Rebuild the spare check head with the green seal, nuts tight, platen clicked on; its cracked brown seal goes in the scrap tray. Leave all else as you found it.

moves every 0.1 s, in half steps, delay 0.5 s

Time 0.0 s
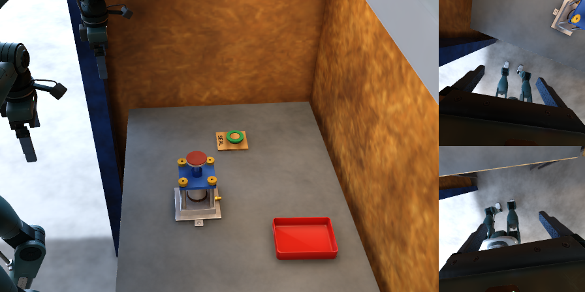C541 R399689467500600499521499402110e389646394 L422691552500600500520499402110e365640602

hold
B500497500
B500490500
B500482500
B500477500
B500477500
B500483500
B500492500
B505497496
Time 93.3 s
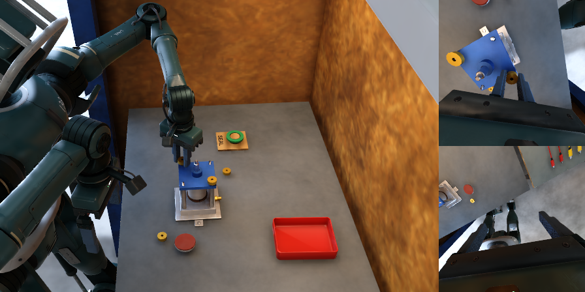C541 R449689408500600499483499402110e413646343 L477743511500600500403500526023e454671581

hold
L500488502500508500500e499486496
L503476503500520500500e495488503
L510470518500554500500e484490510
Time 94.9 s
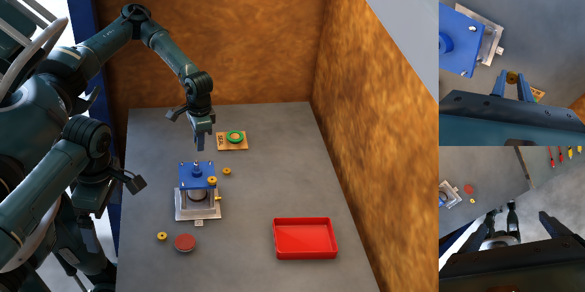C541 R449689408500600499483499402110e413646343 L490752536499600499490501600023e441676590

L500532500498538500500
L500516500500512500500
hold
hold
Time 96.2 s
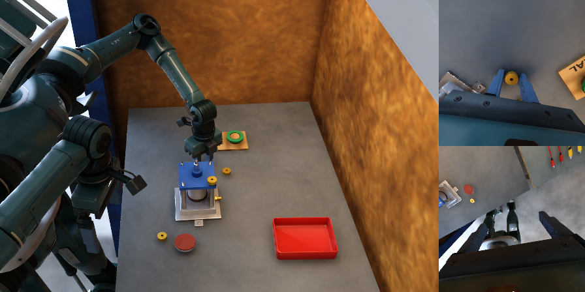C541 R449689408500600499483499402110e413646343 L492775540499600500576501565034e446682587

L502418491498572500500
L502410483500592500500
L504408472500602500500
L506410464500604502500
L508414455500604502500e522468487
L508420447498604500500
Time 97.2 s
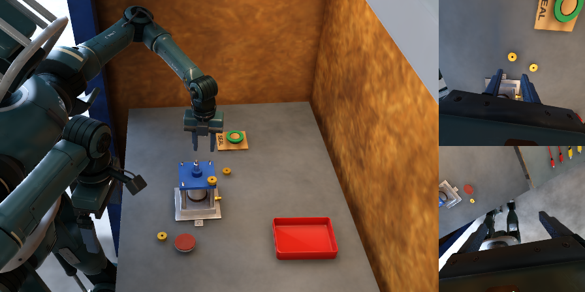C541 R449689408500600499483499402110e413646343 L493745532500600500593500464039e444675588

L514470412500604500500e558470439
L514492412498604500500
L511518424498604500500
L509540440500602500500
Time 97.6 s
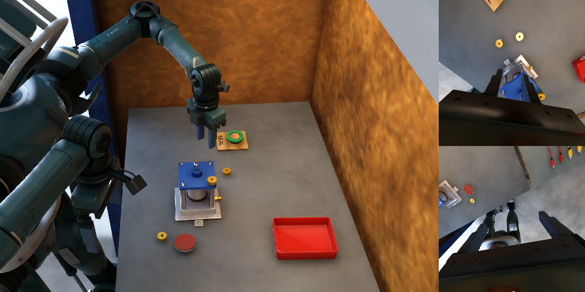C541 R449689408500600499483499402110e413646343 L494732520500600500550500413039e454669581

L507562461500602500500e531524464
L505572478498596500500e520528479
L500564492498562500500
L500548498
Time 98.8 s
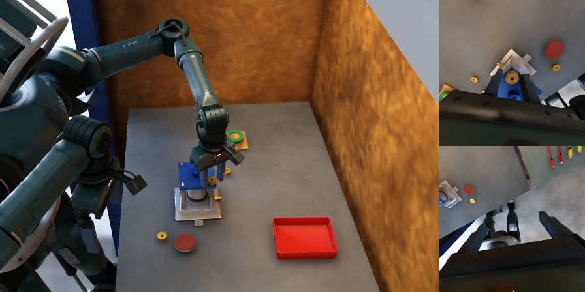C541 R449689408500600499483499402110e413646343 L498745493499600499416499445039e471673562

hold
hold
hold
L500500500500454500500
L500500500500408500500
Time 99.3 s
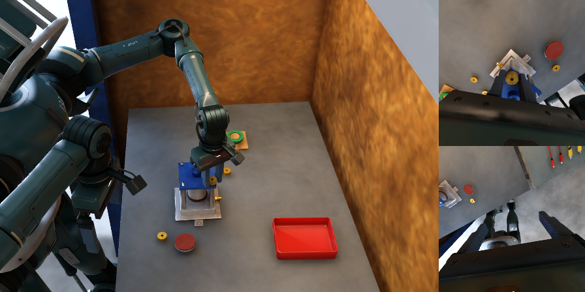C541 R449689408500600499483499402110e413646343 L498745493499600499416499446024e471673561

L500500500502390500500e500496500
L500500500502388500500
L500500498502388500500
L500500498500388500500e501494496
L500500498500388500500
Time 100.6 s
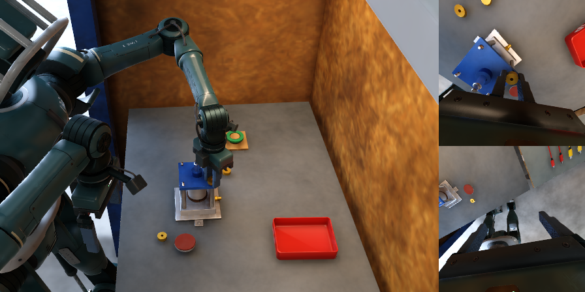C541 R449689408500600499483499402110e413646343 L498745493499600499578500438023e471672561

L501500496500388498500
L501500496500386498500e501494496
L503500497500388500500
L503500497500388500500
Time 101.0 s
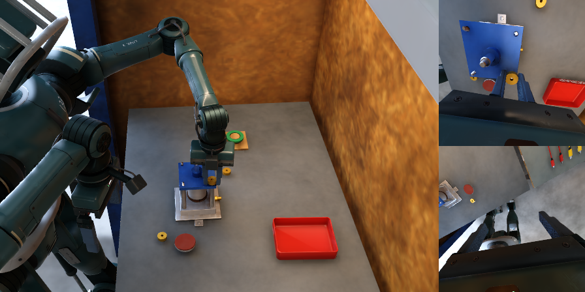C541 R449689408500600499483499402110e413646343 L498745493499600500599501516023e471671561

L503500497502388500500
L503500497502388500500e501494498
L503500497502388500500
L503500497502386500500
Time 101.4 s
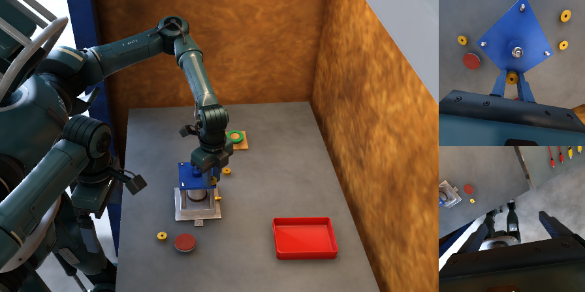C541 R449689408500600499483499402110e413646343 L498745493499600499546501589023e471670561

L503500497502386500500e501492496
L502500500502388500500
L502500500502388500500
L502500500502388500500
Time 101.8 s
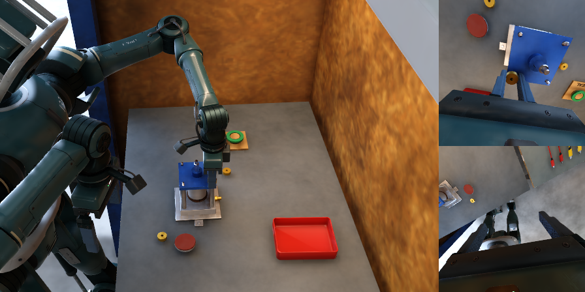C541 R449688408500600499483499401110e413646343 L498745493499600499476501597023e471670561

L502500500502396500500e503492493
L502500500500434500500
L502500500500474500500
hold
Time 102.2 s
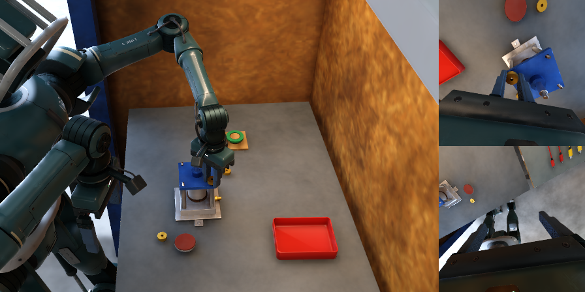C541 R449689408500600499483499402110e413646343 L498745493499600499412500547023e471669561

hold
L502500500500500500511
hold
hold
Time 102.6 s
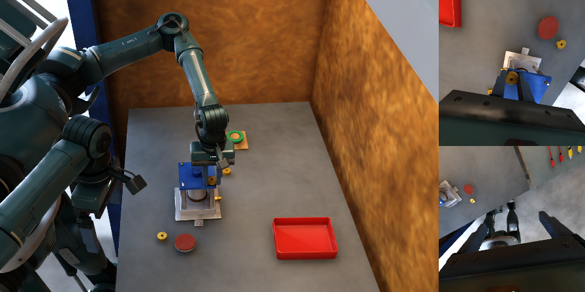C541 R449689408500600499483499402110e413646343 L498745493499600499401499488023e471668560

hold
L498500500500508500500
L498500500500548500500
L500500500500592500500
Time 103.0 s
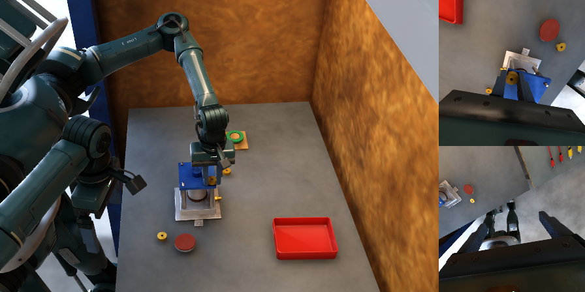C541 R449689408500600499483499402110e413646343 L499745493499600499401499487030e471668560

L500500500500612500500
L500500500500614500500e501500498
L500500500500616500500
L500498500500616500500
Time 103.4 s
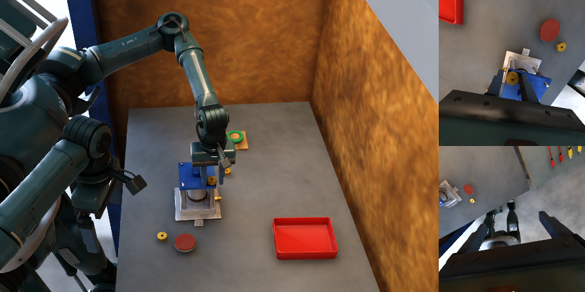C541 R449689408500600499483499402110e413646343 L498745493499600499400499494034e471668560

L500500500500616500500
L500500500498616500500
L500502500498616500500e499500502
L500500500500614500500
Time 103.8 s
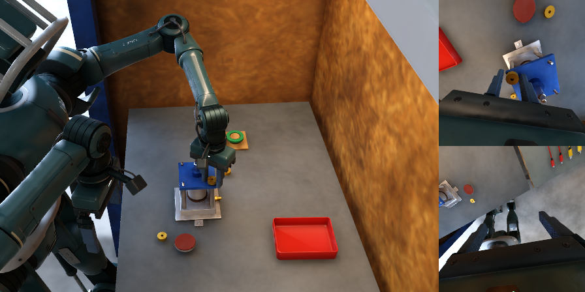C541 R449689408500600499483499402110e413646343 L498745493499600500435500576034e471669560

L500498500500614500500
L500500500500616500500
L500502502498616500500
L500500500498616500500e500500500
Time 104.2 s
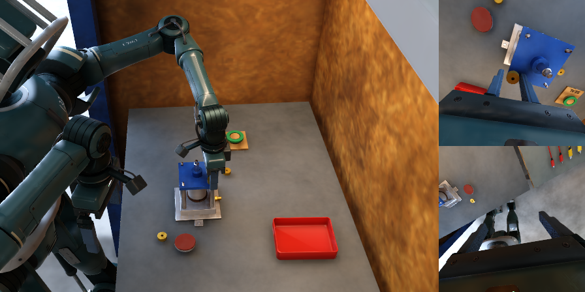C541 R449689408500600499483499402110e413646343 L498745493499600499504501600034e471670561

L500500500500616500500
L500500500500616500500
L500500500500614500500
L500500500500614500500
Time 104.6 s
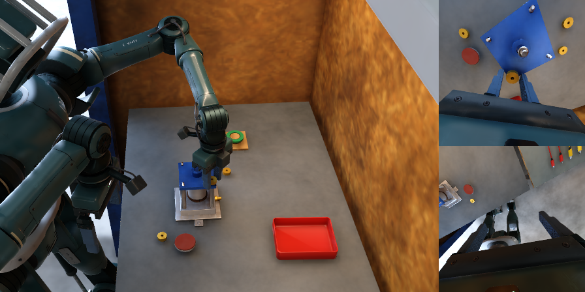C541 R449689408500600499483499402110e413646343 L498745493500600500578501562034e471671561

L500500500498616500500e499498502
L500500500498616500500
L500500500500616500500
L500500500500608500500
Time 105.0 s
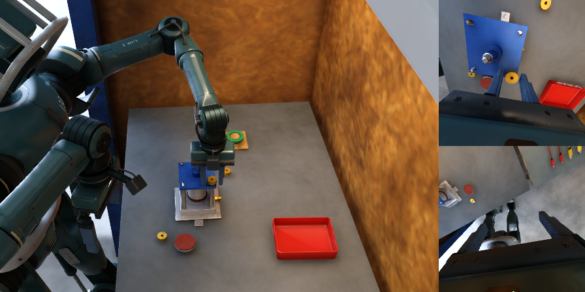C541 R449689408500600499483499402110e413646343 L498745493499600500598501482034e471672561

L500500500500568500500
L500500500500524500500
hold
hold
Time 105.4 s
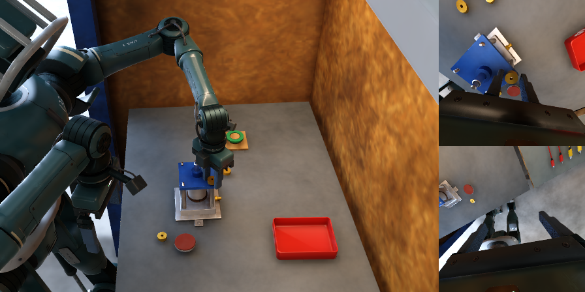C541 R449689408500600499483499402110e413646343 L498745493499600499551500414034e471672561

L500500500500500500466
hold
hold
hold
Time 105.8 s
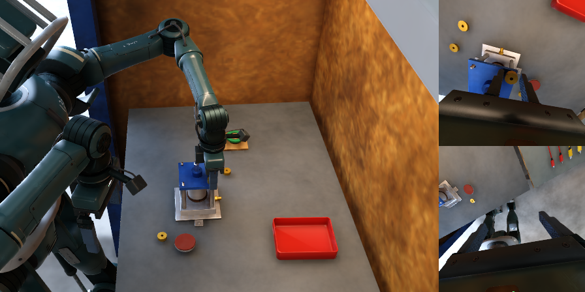C541 R449689408500600499483499402110e413646343 L498745493500600499512499401034e471673562

L501500498500474500500
L501500498500428500500e501490496
L501500498500396500500
L501500498500386500500
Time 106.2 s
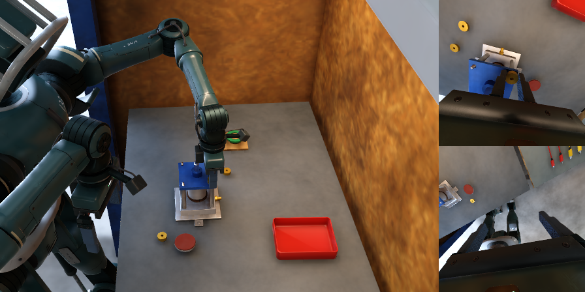C541 R449689408500600499483499402110e413646343 L498745493499600500512500401023e471673562

L501500498500384500500
L501500498500382500500
L501500498502382500500e501494498
L501500498502384500500
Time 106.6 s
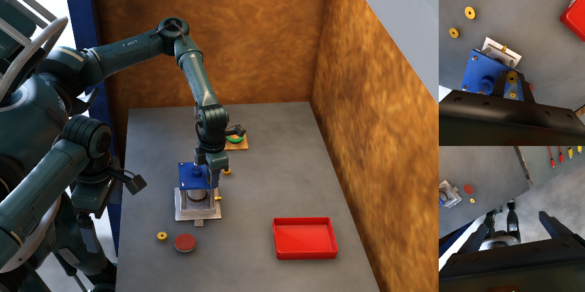C541 R449689408500600499483499402110e413646343 L498745493499600499562500422023e471672561

L501500498500384500500
L501500498500384500500e501492496
L501500498500384500500
L501500498500382500500
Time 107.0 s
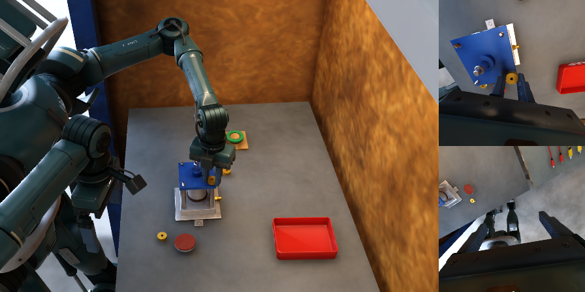C541 R449689408500600499483499401110e413646343 L498744493499600499599500485023e471672561

L501500498502382500500
L501500498502384500500
L501500498500384500500e501490496
L501500498500382500500
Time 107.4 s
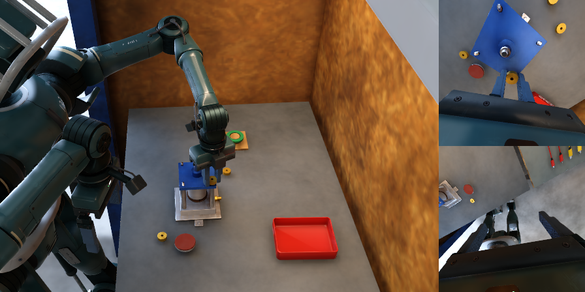C541 R449689408500600499483499402110e413646343 L498744493499600499576501565023e471670561

L501502498502382500500
L501502498502384500500
L501502498502384500500
L501502498500384500500e503494493
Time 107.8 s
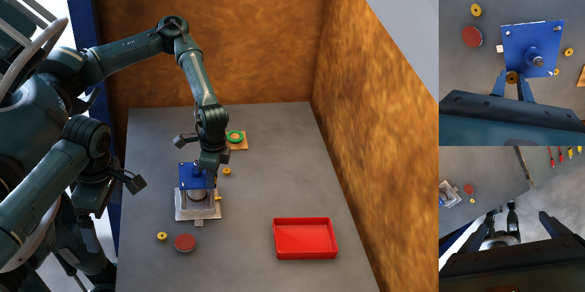C541 R449689408500600499483499402110e413646343 L498744493499600499501501600023e471670561

L501502498500384500500
L501502498500384500500
L501502498500408500500
L501502498500454500500
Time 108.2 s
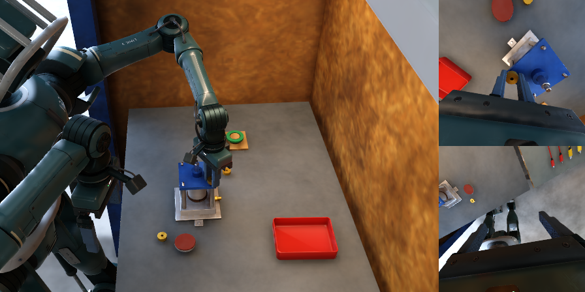C541 R449689408500600499483499402110e413646343 L498744493500600499425500566023e471669561

hold
hold
L501502498500500500511
L501500498
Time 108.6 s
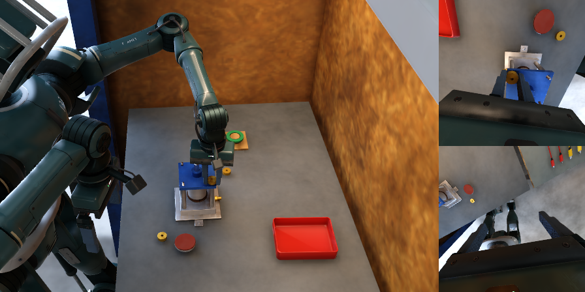C541 R449689408500600499483499402110e413646343 L498744493500600499400500493023e471668561

hold
hold
L500500502500508500500
L500500500500548500500
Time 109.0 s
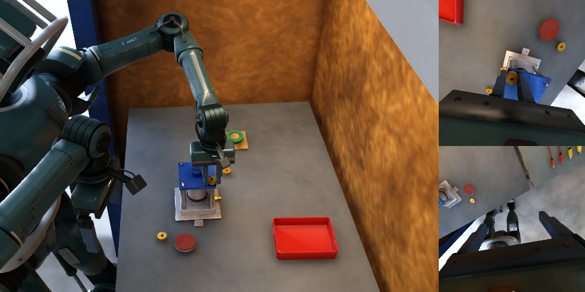C541 R449689408500600499483499402110e413646343 L498744493500600499401500488028e471668560

L500500500500590500500e500500500
L500500500500610500500
L500500500500614500500
L500500502500616500500e500502500
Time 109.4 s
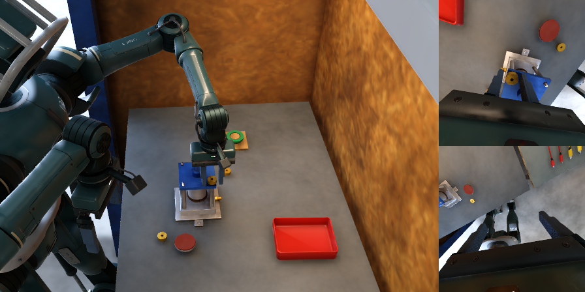C541 R449689408500600499483499402110e413646343 L499744493500600499400500490034e471668560

L500500502500616500500
L500500500500616500500
L500500500498616500500
L500500500498616500500e500502500
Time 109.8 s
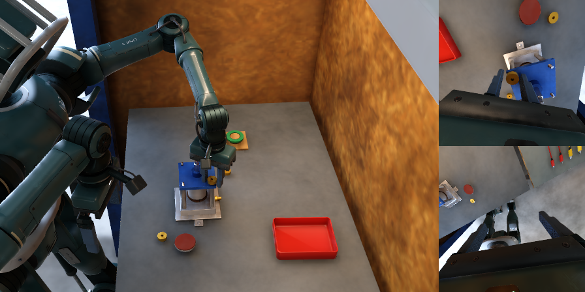C541 R449689408500600499483499402110e413646343 L498744493499600499420500560034e471669560

L500500500500614500500
L500500498500616500500
L500500500500616500500
L500500500498614500500e499500502
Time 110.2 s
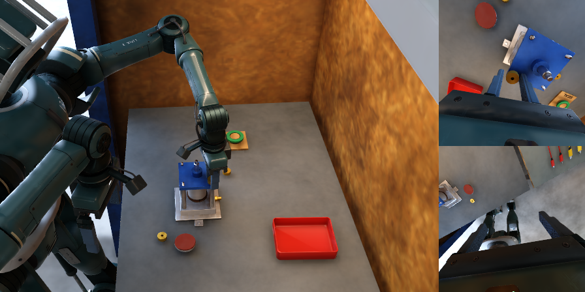C541 R449689408500600499483499402110e413646343 L499744493499600499493501600034e471670561

L500500500498616500500
L500500500500616500500
L500500500500616500500
L500500500500616500500e500498500
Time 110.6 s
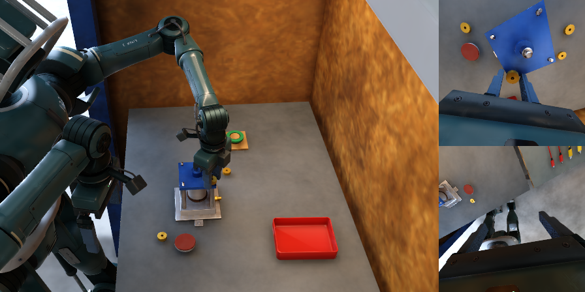C541 R449689408500600499483499402110e413646343 L499744493499600500571501570034e471671561

L500500500498616500500
L500500500498616500500
L500502502500614500500
L500500500500614500500
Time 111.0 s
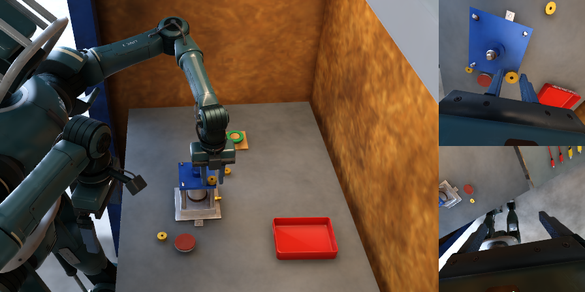C541 R449689408500600499483499402110e413646343 L498744493499600500600501492034e471672561

L500500500500608500500e500498500
L500500500500568500500
L500500500500526500500
hold
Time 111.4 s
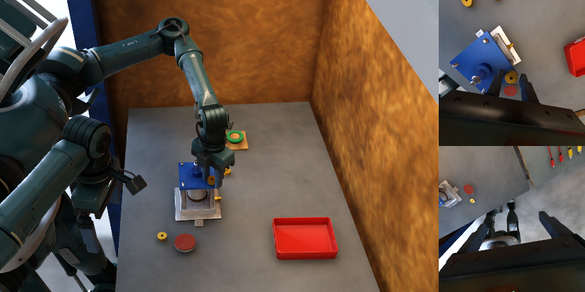C541 R449689408500600499483499402110e413646343 L499744493499600499560500420034e471672561

L500500500
L500500500500498500466
hold
hold
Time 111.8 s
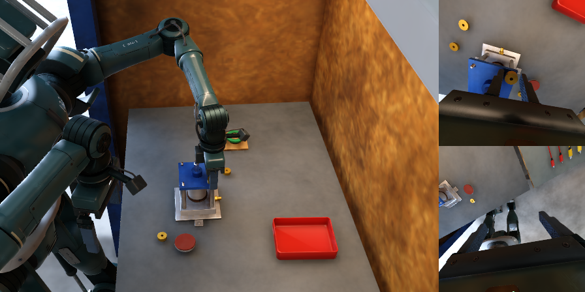C541 R449689408500600499483499402110e413646343 L498744493499600499512500401034e471672561

hold
L500500498500492500500
L500500498500454500500
L500500498500410500500
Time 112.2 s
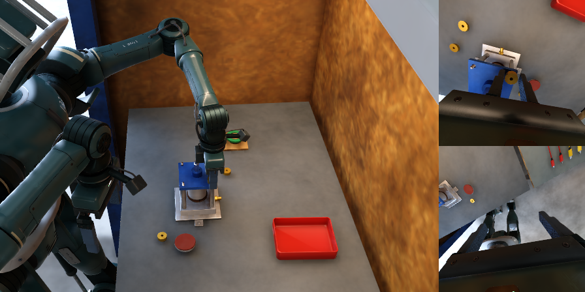C541 R449689408500600499483499402110e413646343 L498744493499600500512500401024e471672561

L500500498500388500500e501492496
L500500498500384500500
L500500498500384500500
L501500498500384500500
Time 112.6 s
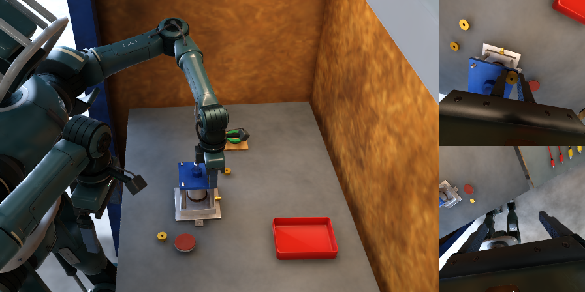C541 R449689408500600499483499402110e413646343 L498744493499600500526500403023e471672561

L501500498502384500500
L501500498502384500500e501494498
L501500498500384500500
L501500498500384500500
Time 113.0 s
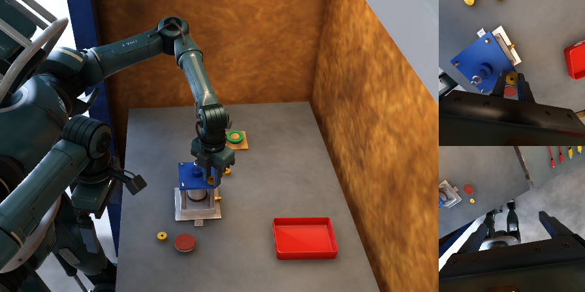C541 R449689408500600499483499402110e413646343 L498744493499600499589500455023e471671562

L501500498500384500500e503494493
L501500498502384500500
L501500498502384500500
L501500498500384500500
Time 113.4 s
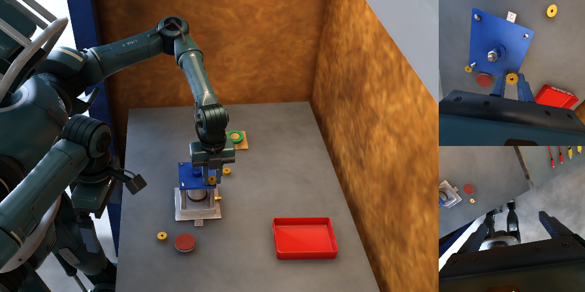C541 R449689408500600499483499401110e413646343 L498744493499600499593501538023e471671561

L501500498500382500500e501492496
L501500498502384500500
L501500498502384500500
L501500498502384500500
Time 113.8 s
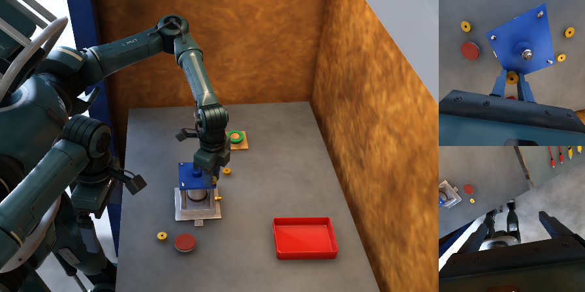C541 R449689408500600499483499402110e413646343 L498744493499600499533501595023e471670561

L501500498500384500500
L501500498500384500500e501492496
L502500500500382500500
L502500500500390500500
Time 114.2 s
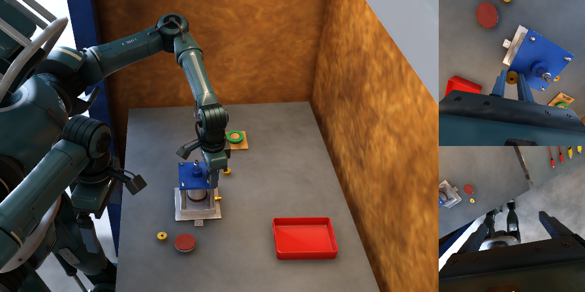C541 R449689408500600499483499402110e413646343 L498744493499600499450500586023e471669561

L502500500500432502500
L501500498500476502500
hold
L501500498500500500500
